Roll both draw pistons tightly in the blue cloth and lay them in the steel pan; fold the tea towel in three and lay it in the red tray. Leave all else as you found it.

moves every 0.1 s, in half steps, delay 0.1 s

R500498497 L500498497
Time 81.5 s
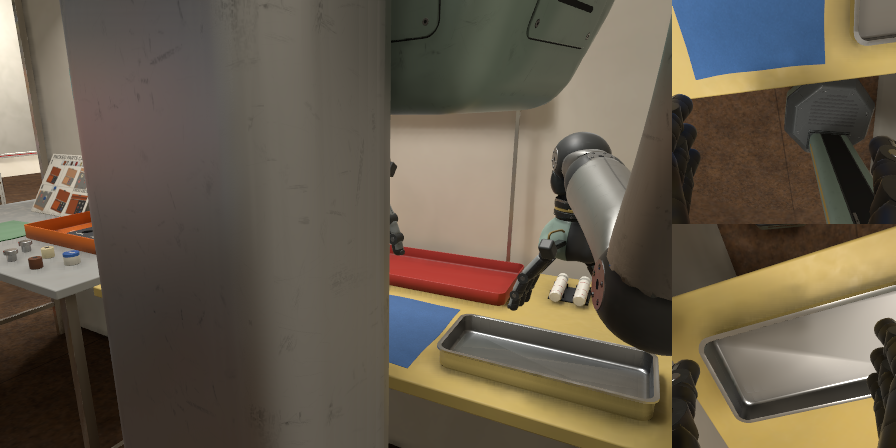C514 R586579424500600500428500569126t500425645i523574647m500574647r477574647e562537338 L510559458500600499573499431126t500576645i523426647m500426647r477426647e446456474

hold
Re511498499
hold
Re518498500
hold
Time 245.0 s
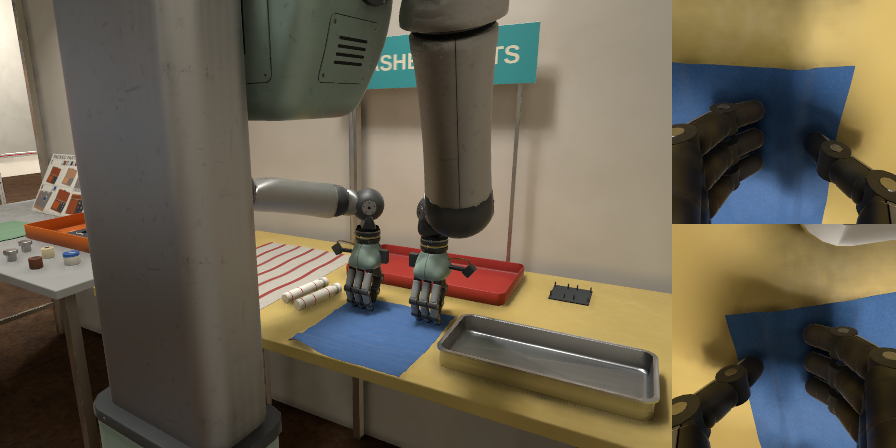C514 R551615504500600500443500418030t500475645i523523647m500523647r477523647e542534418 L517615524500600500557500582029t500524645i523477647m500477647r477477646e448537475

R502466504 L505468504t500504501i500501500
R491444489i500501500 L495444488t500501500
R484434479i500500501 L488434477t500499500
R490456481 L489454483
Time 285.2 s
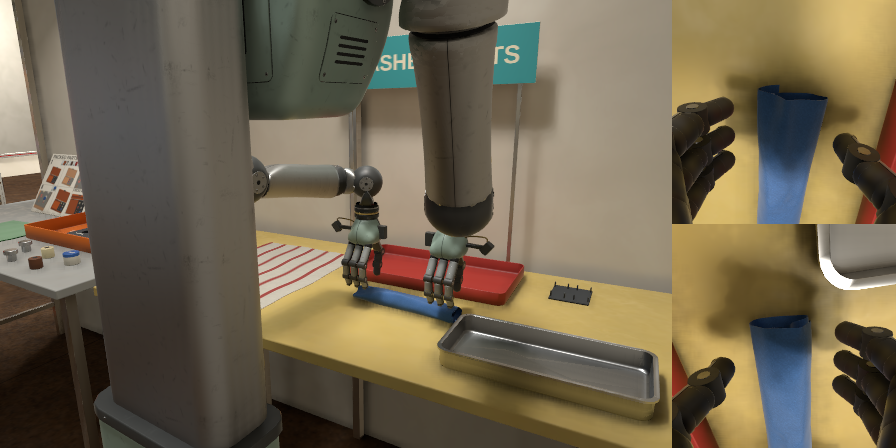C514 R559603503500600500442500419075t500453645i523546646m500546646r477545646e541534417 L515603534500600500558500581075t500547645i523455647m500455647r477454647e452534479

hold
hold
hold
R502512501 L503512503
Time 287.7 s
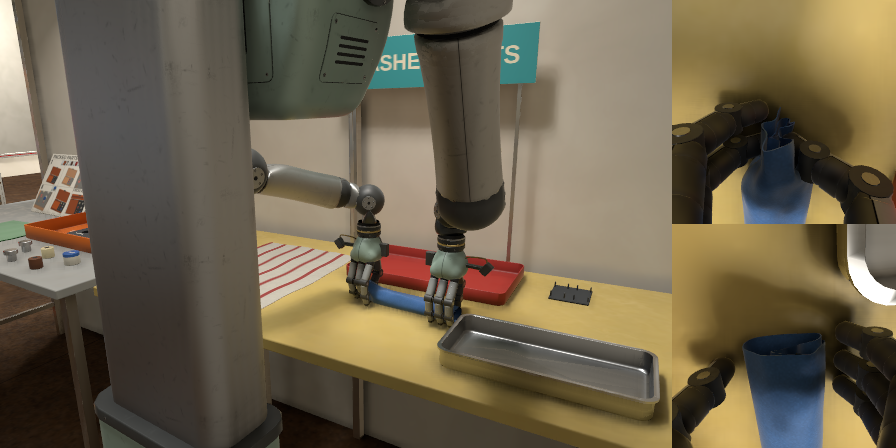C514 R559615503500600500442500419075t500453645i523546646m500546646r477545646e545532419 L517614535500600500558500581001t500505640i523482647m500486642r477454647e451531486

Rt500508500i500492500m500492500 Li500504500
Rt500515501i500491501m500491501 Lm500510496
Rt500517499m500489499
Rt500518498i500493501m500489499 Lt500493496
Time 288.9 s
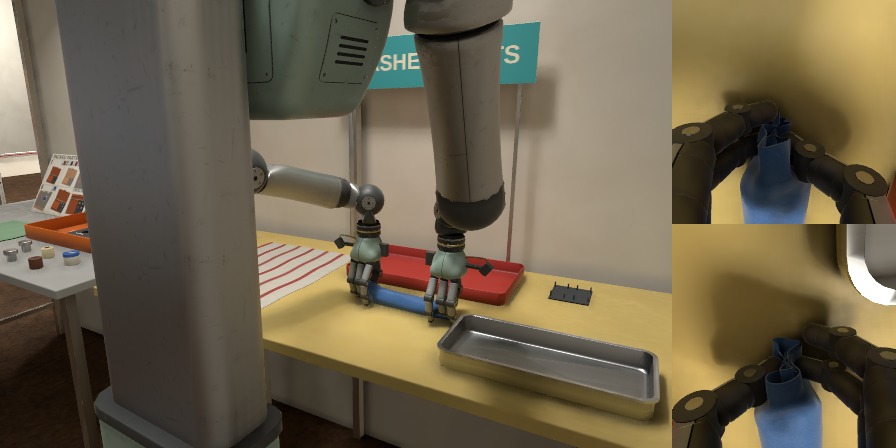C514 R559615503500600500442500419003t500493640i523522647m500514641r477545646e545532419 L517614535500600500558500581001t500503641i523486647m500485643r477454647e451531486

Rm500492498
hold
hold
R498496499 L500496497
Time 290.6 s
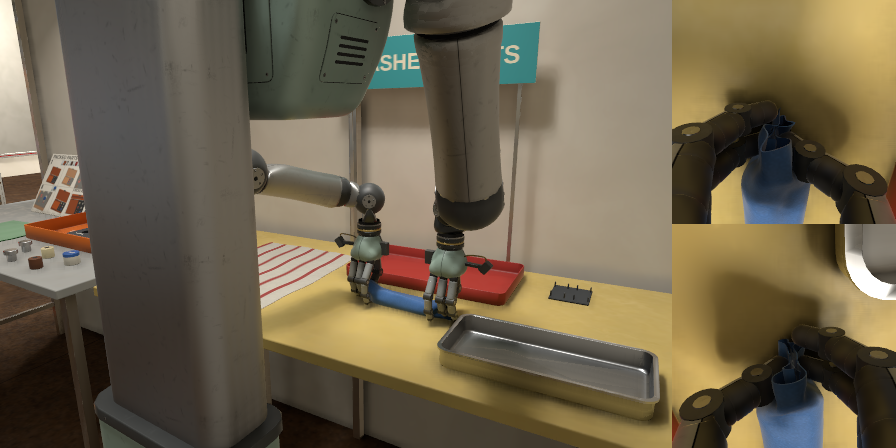C514 R559613503500600500442500419002t500496641i523515647m500515643r477545646e545533418 L517613535500600500558500581001t500503641i523486647m500485643r477454647e451531485

R500456497 L500456497
R501446496 L501444496
R506436492504500498500 L505434494504500498500i500499500
R520434483511498493500 L517434480511498493500
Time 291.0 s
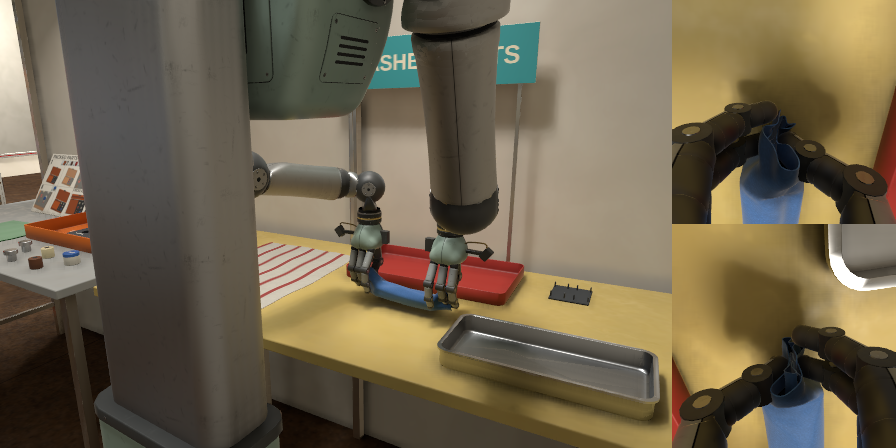C514 R559603503500600501442501419002t500496641i523515647m500515643r477545646e541534417 L518603535501600500558499581001t500503641i523486647m500485643r477454647e454533481

R535438472516496487500 L526438467517496489500
R536450470517496486500 L528450464517496489500
R528464476513498490500 L523464470515498492500
R516480487508500494500 L513480485508500494500
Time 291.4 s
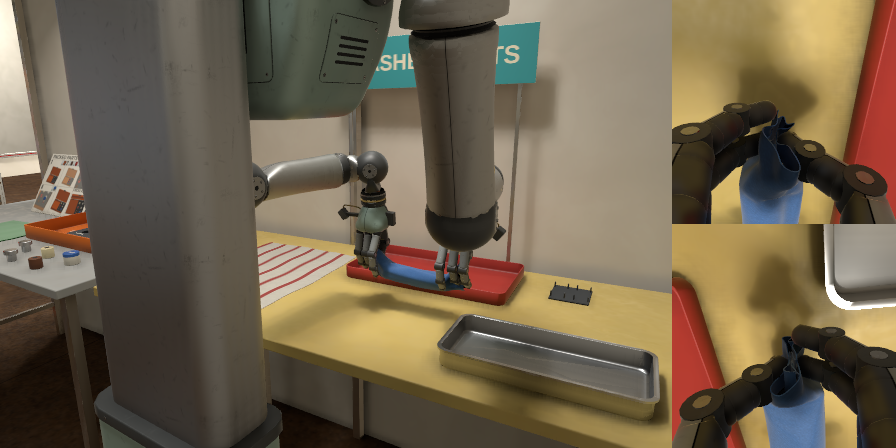C514 R565592499508599511444513418002t500496641i523515647m500515643r477545646e541538408 L523592529507599511556487582001t500503641i523485647m500485643r477454647e452536473

L504494495503500497500
hold
hold
hold
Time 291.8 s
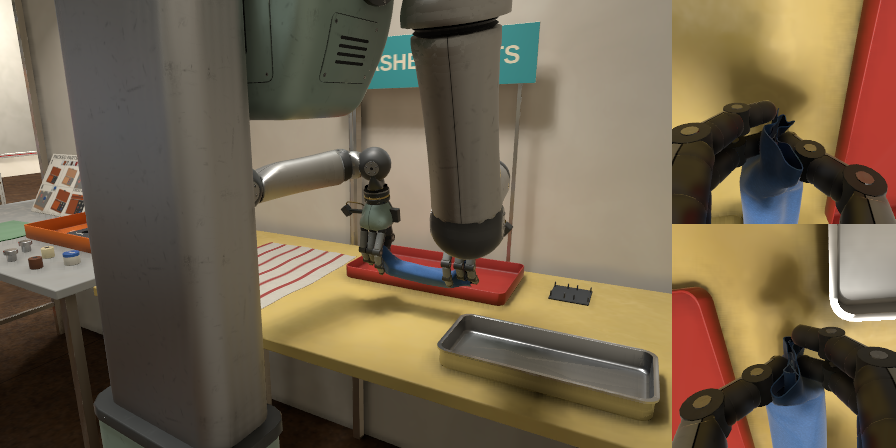C514 R567590498510598514444518419002t500496641i523515647m500515643r477545646e541539405 L525590528510598514555482581001t500503641i523485647m500485643r477454647e450537473

hold
hold
hold
hold
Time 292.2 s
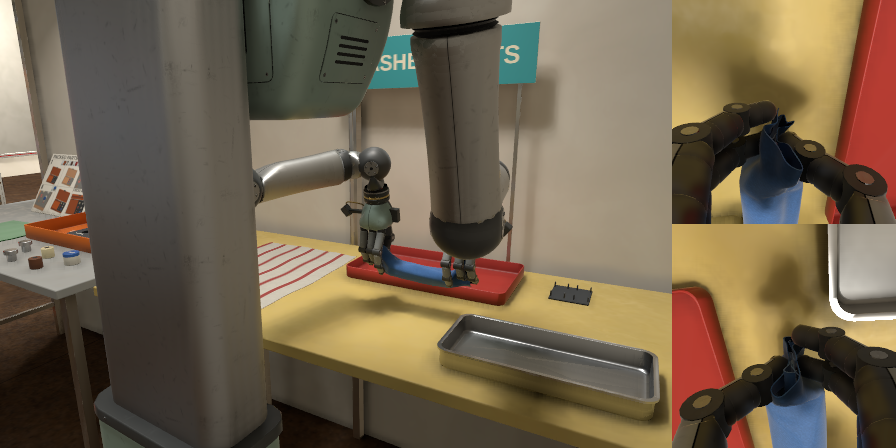C514 R567590498510598514444517419002t500496641i523515647m500515643r477545646e541539405 L525590527510598514555483581001t500503641i523485647m500485643r477454647e450537472

hold
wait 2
B500500498
B500499495
B501498492
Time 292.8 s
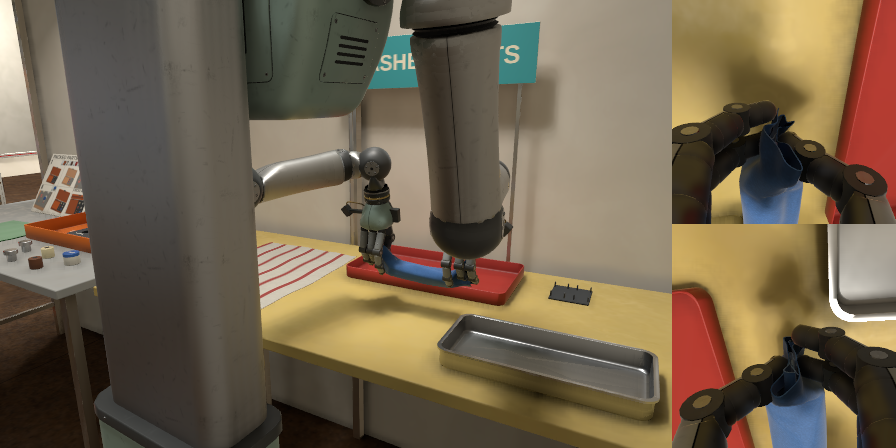C514 R568590498510598514444517419002t500496641i523515647m500515643r477545646e541539405 L525590527510598514556483581001t500503641i523485647m500485643r477454647e450537472

B501498490
B501497487
B500497486
B500497485
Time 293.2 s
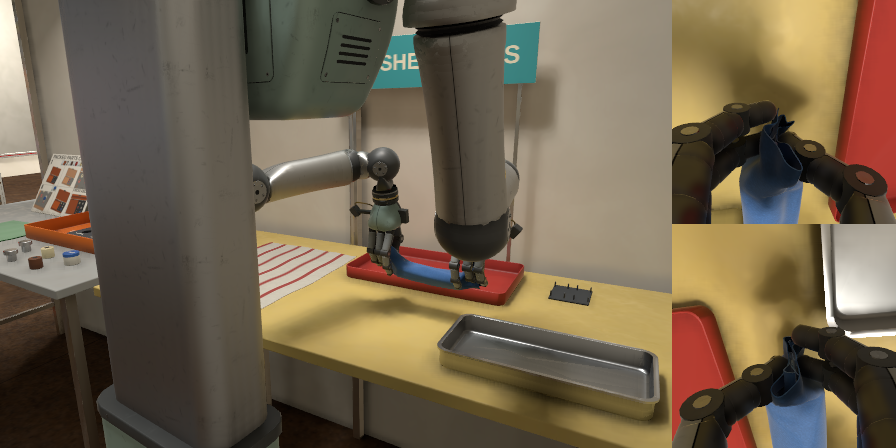C514 R572590494511598514441517421002t500496641i523515647m500515643r477545646e542539403 L531590525510598514558483579001t500503641i523485647m500485643r477454647e454537473

B500497484
B501496483
B501496483
R501498498 B501497483
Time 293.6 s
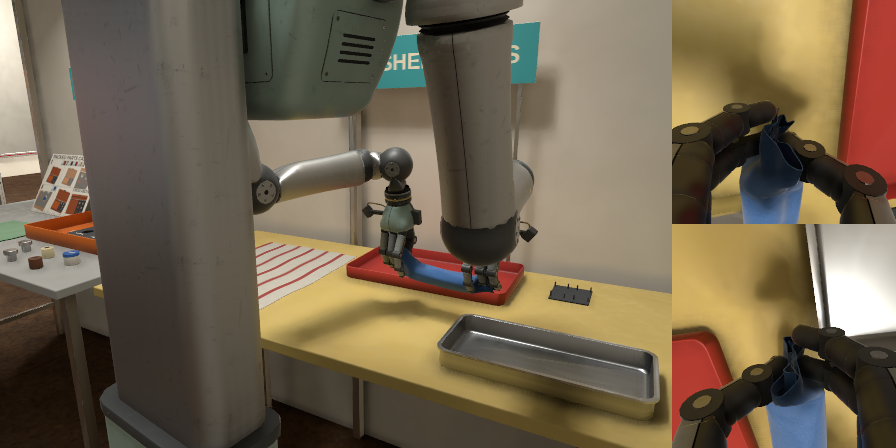C514 R579590487512598513437518424002t500496641i523515647m500515643r477545646e544539397 L539590520511598513563483576001t500503641i523485647m500485643r477454647e460537473

B501497485
B500497486
B500497487
B500498490
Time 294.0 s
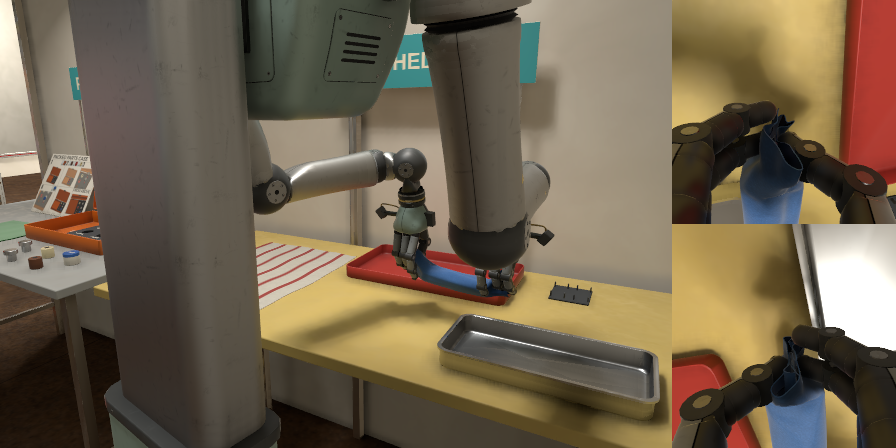C514 R584590482512598513434517427002t500496641i523515647m500515643r477545646e545539394 L545590517512598513566483573001t500503641i523485647m500485643r477454647e464537472

B501498492
L497498500 B500499494
hold
B500500499
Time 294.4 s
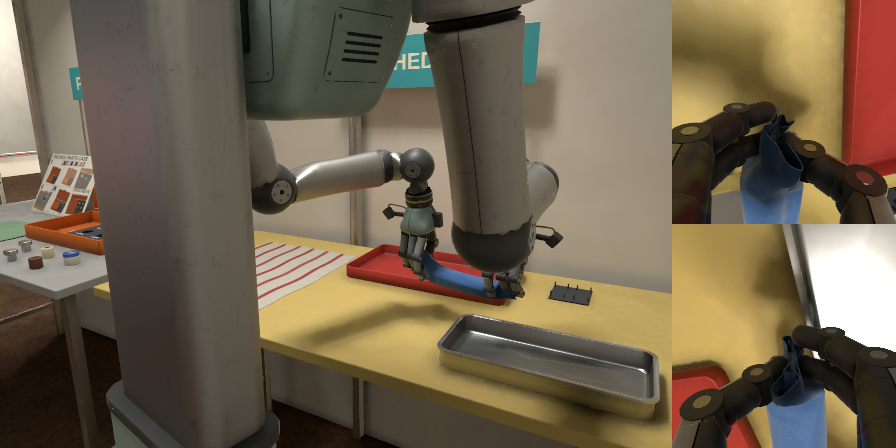C514 R586590480512598512433517428002t500496641i523515647m500515643r477545646e545539392 L548590515512598513567483572001t500503641i523485647m500485643r477454647e466537472

B501499498
B500499495
B500498492
B500498489
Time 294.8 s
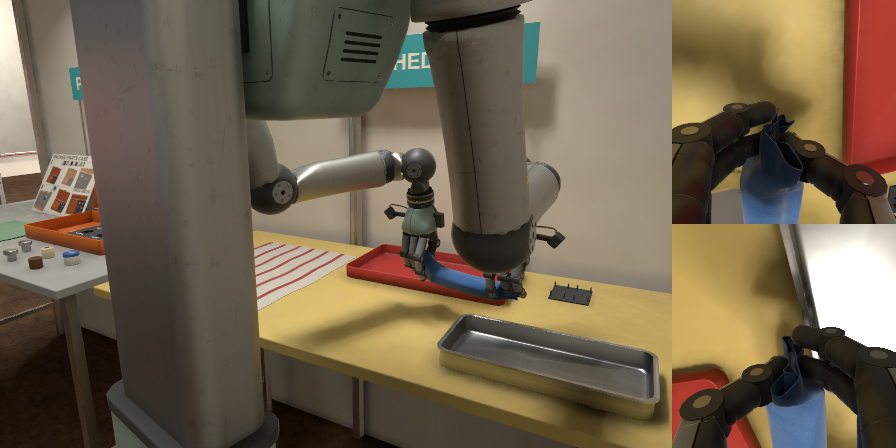C514 R587590478512598512432517429002t500496641i523515647m500515643r477545646e546539391 L550590514512598512568483571001t500503641i523485647m500485643r477454647e467537472

B501497487
B501497486
B501497484
B500497483
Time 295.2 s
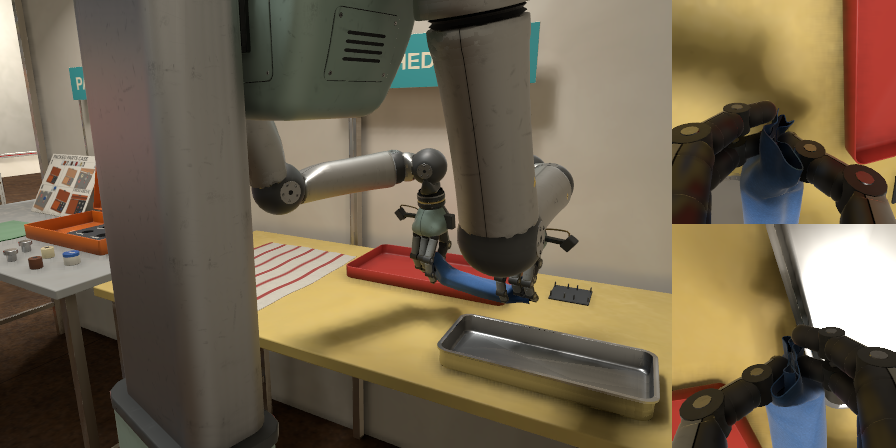C514 R591590473513598512429517432002t500496641i523515647m500515643r477545646e546539388 L555590510513598512571483568001t500503641i523485647m500485643r477454647e470537472

B500496483
B501496484
B501497484
B501497485
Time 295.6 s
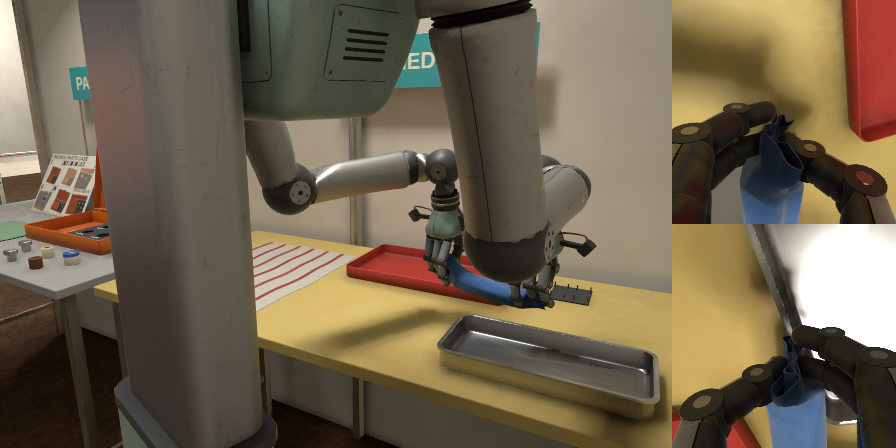C514 R596590466514598511426518435002t500496641i523515647m500515643r477545646e547539384 L562590505513598512574482565001t500503641i523485647m500485643r477454647e475537471

B500497486
B500498489
B500498491
B501498494
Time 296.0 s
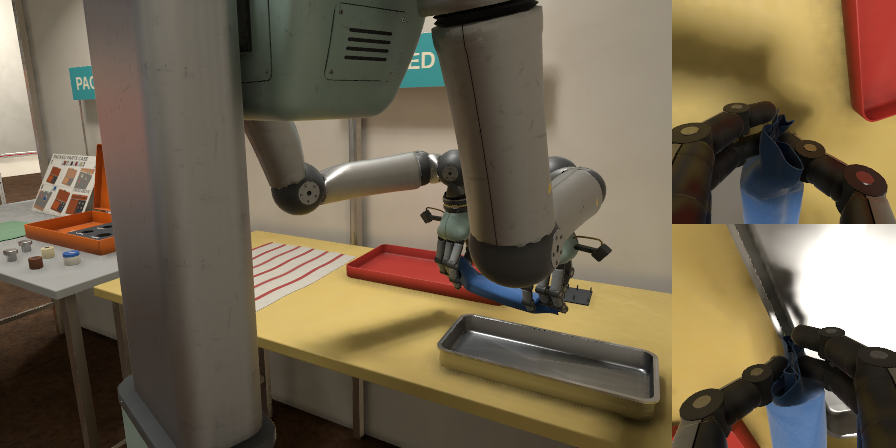C514 R599590461514598511423517438002t500496641i523515647m500515643r477545646e547539380 L567590501514598511577483562001t500503641i523485647m500485643r477454647e479537470

B500499496
hold
B500499496
B501498492
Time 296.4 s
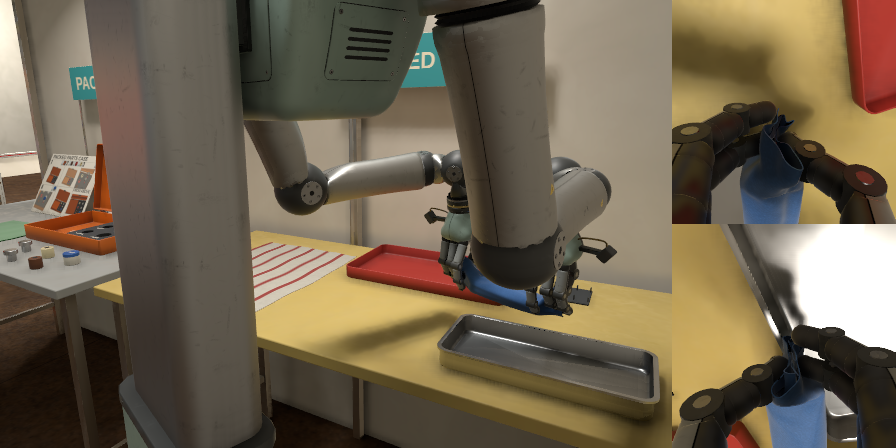C514 R601590459514598510422517439002t500496641i523515647m500515643r477545646e548539378 L569590500514598511577483561001t500503641i523485647m500485643r477454647e481537469

B501498488
B501497486
B500497487
B500498490
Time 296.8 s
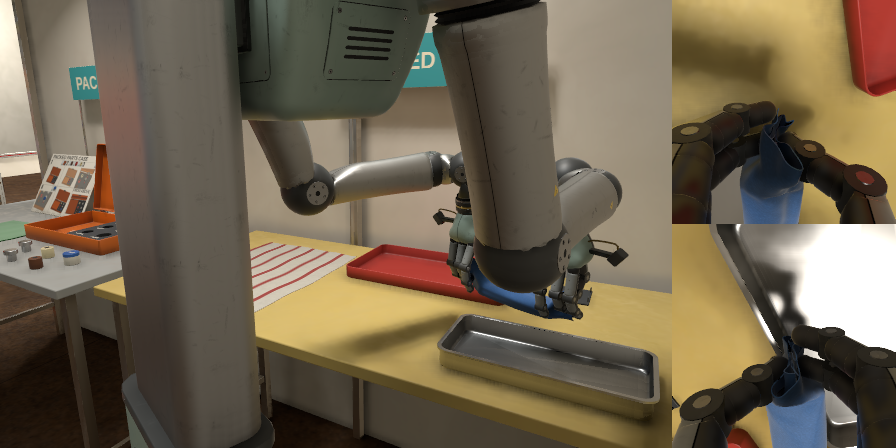C514 R604590453514598510420517442002t500496641i523515647m500515643r477545646e548539375 L574590495514598510580483558001t500503641i523485647m500485643r477454647e485537468

hold
hold
hold
hold
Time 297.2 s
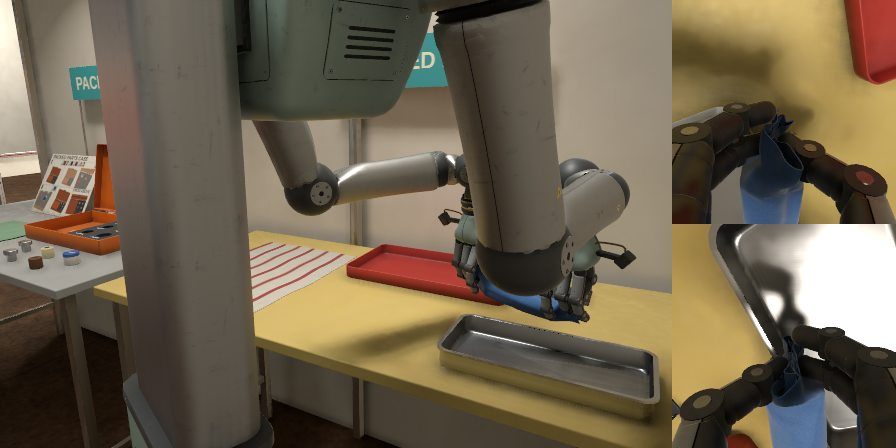C514 R604590452514598510420518443002t500496641i523515647m500515643r477545646e548539374 L574590494514598510580483557001t500503641i523485647m500485643r477454647e486537468

hold
hold
R506498487500492500500 L495498478500492500500
R515498476500482500500 L492498454500482500500
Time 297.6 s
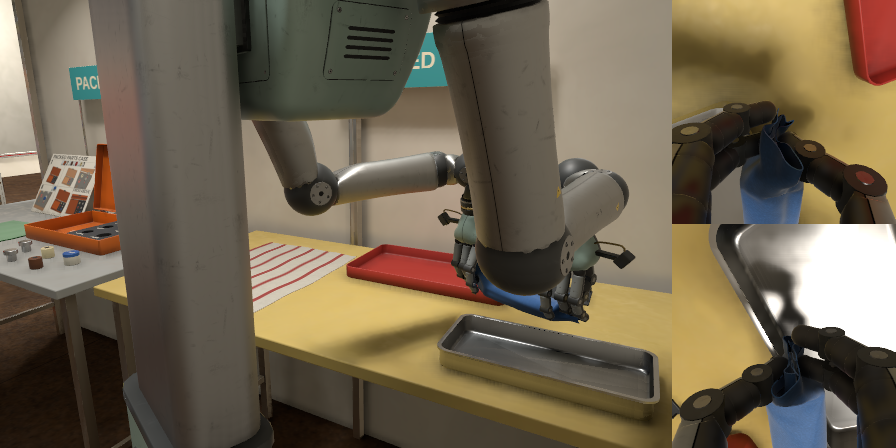C514 R605590451514598510421517441002t500496641i523515647m500515643r477545646e548539374 L574590493514598510579483559001t500503641i523485647m500485643r477454647e485537467

R524498465500472500500 L488498427500472500500
R532498456500464500500 L487498407500464500500
R534502453499462502500 L488504403500462500500
R533512457495464503500 L488512412497464503500
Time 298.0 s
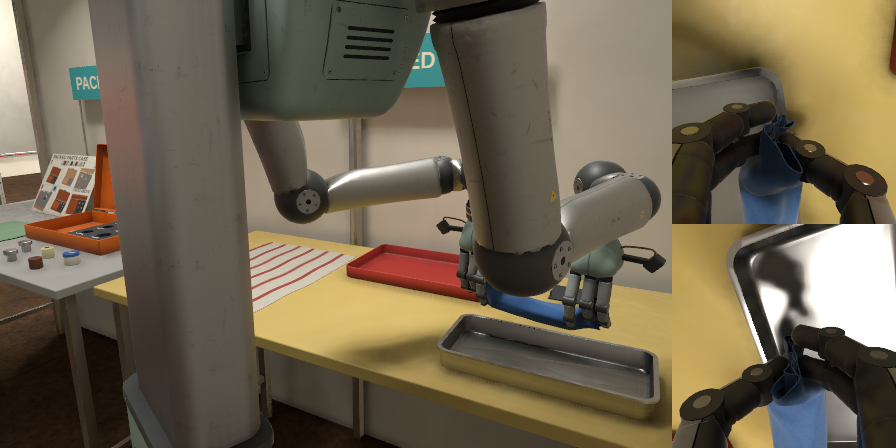C514 R611591443511599513438517424002t500496641i523515647m500515643r477545646e548539374 L572590475511599513562483576001t500503641i523485647m500485643r477454647e481540461

R523536475487474510500 L492536444487474510500
R513562488480486514500m500490496 L495562469477486515500
R500574484480494512500 L490576478481494513500
R488570471488500505500 L484572473488500508500
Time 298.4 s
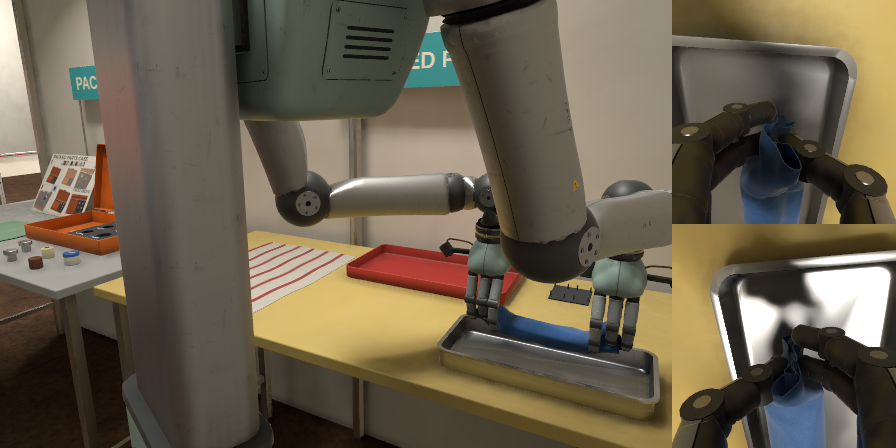C514 R615603439501600502448502415002t500496641i523515646m500515643r477545646e558535375 L571602466501600503552497585001t500503641i523485647m500485643r477454647e484539458

R479554466496502502500 L478556471
R478538471 L476538472
R484522479500500500500 L481524482
R489514488 L491516489498500499500
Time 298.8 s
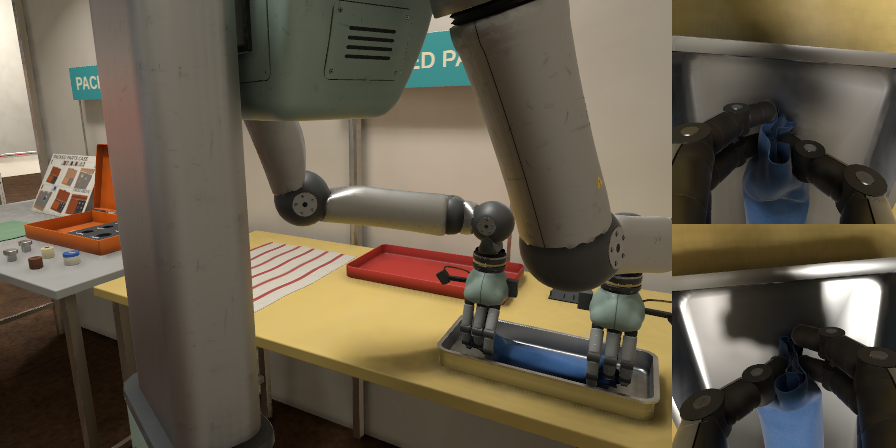C514 R611612432500600500447500415001t500496641i523515647m500515643r477545646e558536369 L567612460500600501553500585001t500503641i523485647m500485643r477454647e481540459

R495508496 L495508496
R498502499
hold
hold
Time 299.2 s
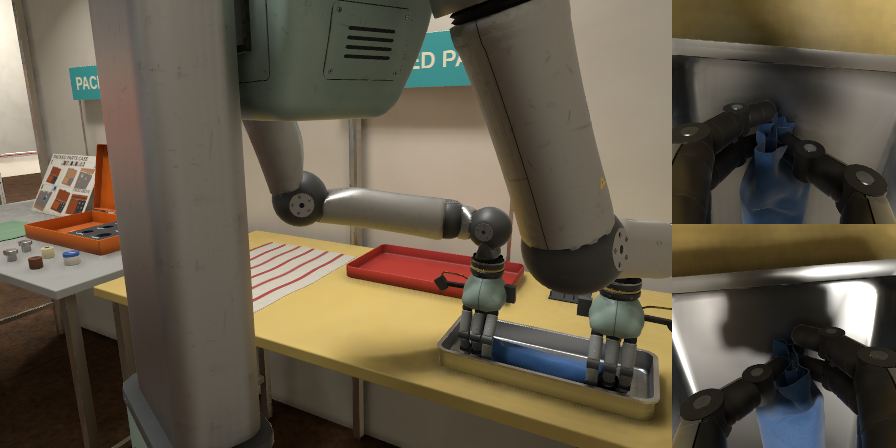C514 R611613432500600500447500415001t500496641i523515646m500515643r477545646e558536368 L566613460500600500552500585001t500503641i523485647m500485643r477454647e481540460

hold
hold
Rt500476504i500508500m500508504r500478500 Lt500525504i500493500m500492504r500523500
R498498499t500468504i500511500m500514505r500481500 L497498500t500533504i500489500m500486505r500520500
